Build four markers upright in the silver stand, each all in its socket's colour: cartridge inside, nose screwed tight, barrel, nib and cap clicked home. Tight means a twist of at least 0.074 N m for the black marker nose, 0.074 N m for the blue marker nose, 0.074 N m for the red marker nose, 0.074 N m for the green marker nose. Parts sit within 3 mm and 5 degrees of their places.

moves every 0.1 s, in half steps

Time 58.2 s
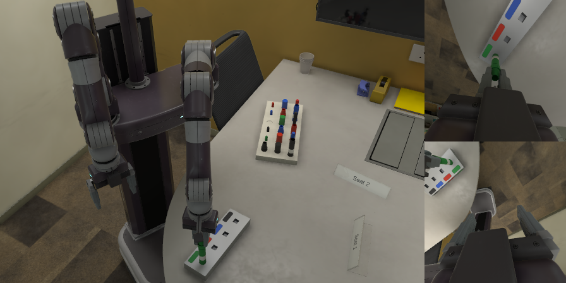C541 R431719444500600500416500446094e418607485 L490762437500600500598500478018e490658488

L499500503500526500500
L499502503500570500500
L501504502500602500500
L501506502500612500500
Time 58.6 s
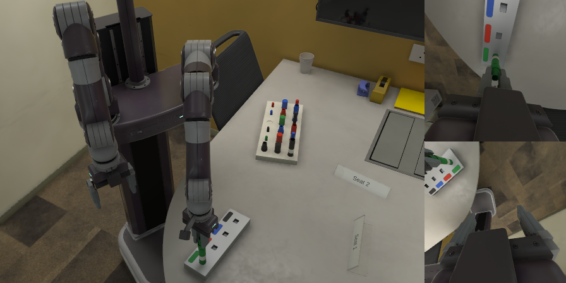C541 R431719445500600500416500446094e418607485 L490762437500600501573501432018e489658488

L501506502500614500500
L501506502499616498500
L501504502499616498500
L501504502498616501500
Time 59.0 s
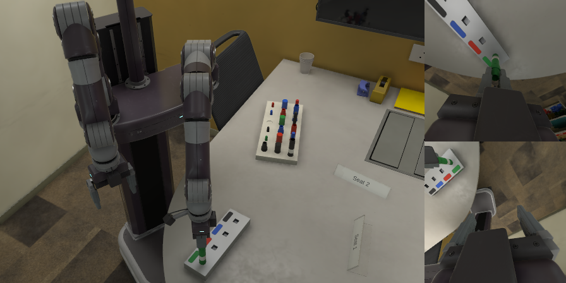C541 R431719444500600500416500446094e418607484 L490762437500600501499501400018e489659488

L501504502498616501500
L501504502498614501500
L501504502499614498500
L501504502499616498500
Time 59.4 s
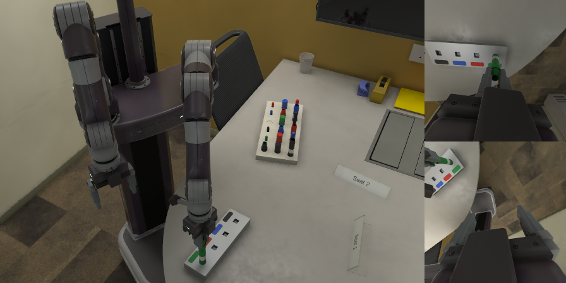C541 R431719445500600500416500446094e418607484 L490762437500600501425501434018e489659488

L501504502498616501500
L501504502498614501500
L501502502498614501500
L500502500499616498500
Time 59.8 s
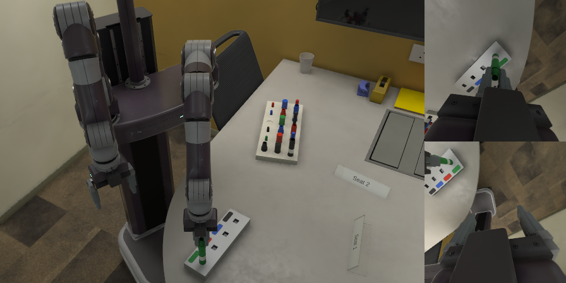C541 R431719444500600500416500446094e418607484 L490762437500600501401500510018e490659488

L500504500499616498500
L500504500498616501500
L501504502498616501500
L501502502498616501500
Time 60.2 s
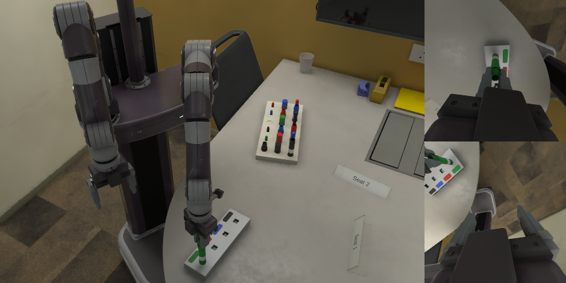C541 R431719445500600500416500446094e418607484 L490762437500600501442499581018e489659488

L498502501498616501500
L498504501500614500500
L498504501500614500500
L499502503498616501500
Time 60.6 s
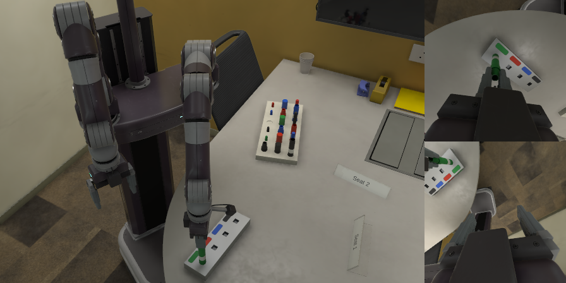C541 R431719445500600500416500446094e418607485 L490762437501600501521499598018e489659488

L499502503498616501500
L499504503498614501500
L499504503500614500500
L501504502500616500500
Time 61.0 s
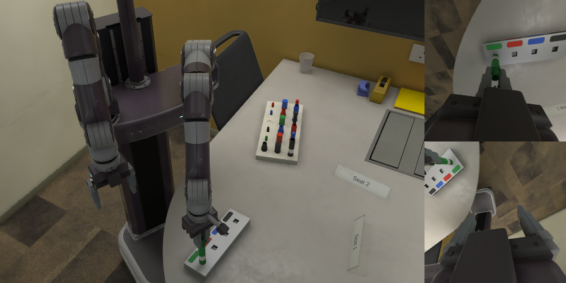C541 R431719445500600500416500446094e418607485 L490762437501600501586499551018e489659488

L501504502500592500500
L501504502500546500500
hold
L501504504498502501500
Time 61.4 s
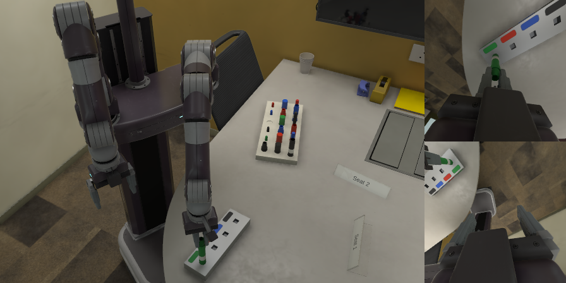C541 R431719445500600500416500446094e418607484 L490762437500600501598499522018e489659488

hold
hold
hold
L501500502500500500510
L501498502500492500509
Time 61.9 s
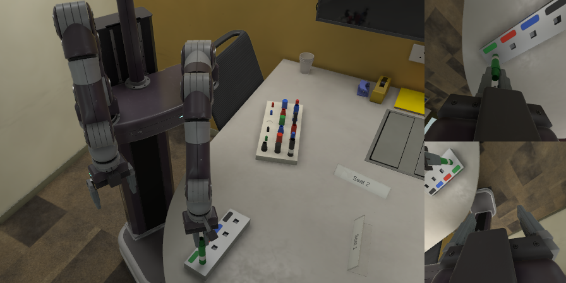C541 R431719444500600500416500446094e418607484 L490762437500600501598500521020e489659488

L501496502500456500500
L499496503500416500500
L499498503500396500500
L499498503500392500500
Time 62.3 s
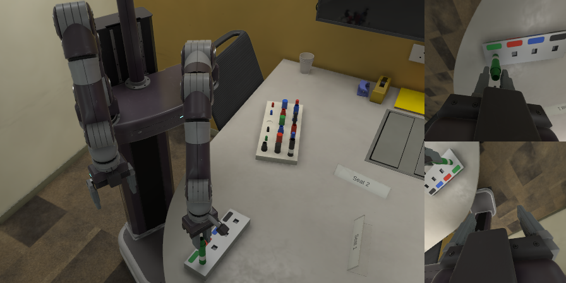C541 R431719444500600500416500446094e418607485 L490762437500600501575499566027e489659488

L501498502499392498500
L501498502499392498500
L501498504498392501500
L501498504498392501500
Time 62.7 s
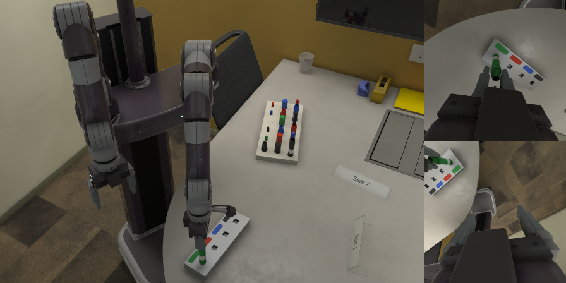C541 R431719444500600500416500446094e418607485 L490762437500600500506500600027e489658489

L501498504500392500500
L499498503500392500500
L501498502500390500500
L501500502500392500500
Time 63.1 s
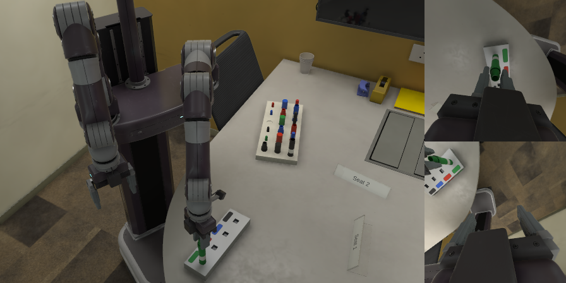C541 R431719444500600500416500446094e418607485 L490762437500600500433500574027e489658489

L501500502500392500500
L499498503500392500500
L499498503500392500500
L499498503498392501500
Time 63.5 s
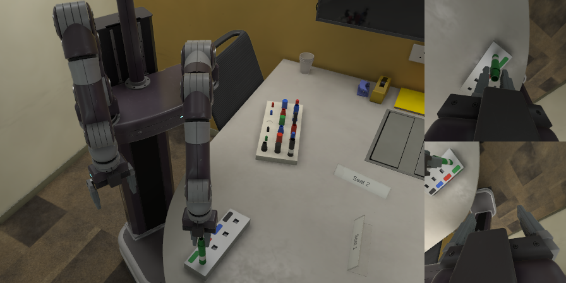C541 R431719444500600500416500446094e418607485 L490762437500600501400500505027e489659489

L502498503498392501500
L502498503500392500500
L499498503500392500500
L499498503500392500500
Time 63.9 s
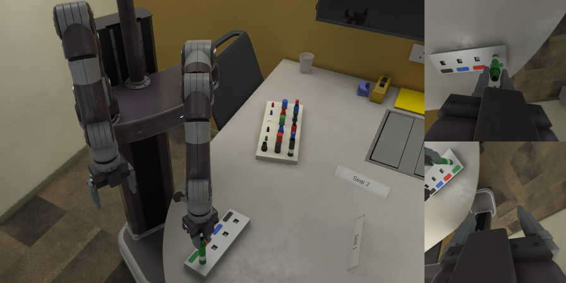C541 R431719444500600500416500446094e418607485 L490762437500600501426501432027e489659489

L499498503500392500500
L501498502500392500500
L501498502497392499500
L501498502497394499500
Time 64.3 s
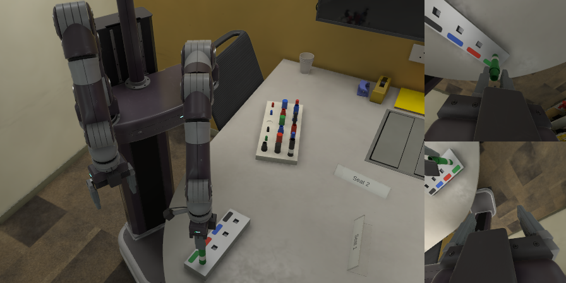C541 R431719444500600500416500446094e418607485 L490762437500600501496501400027e489659489

L499498503500392500500
L499498503500392500500
L501498502500392500500
L501498502498400501500
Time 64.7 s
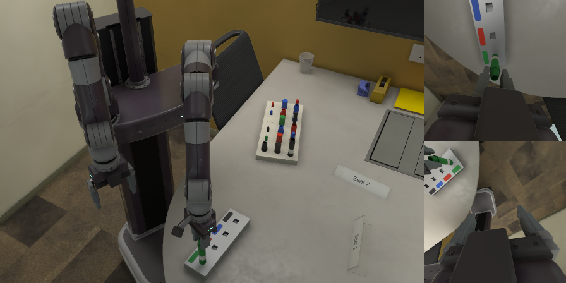C541 R431719444500600500416500446094e418607485 L490762437500600501568501427027e489659489

L501498504498436501500
L501498504500476500500
hold
L501498502499500498473
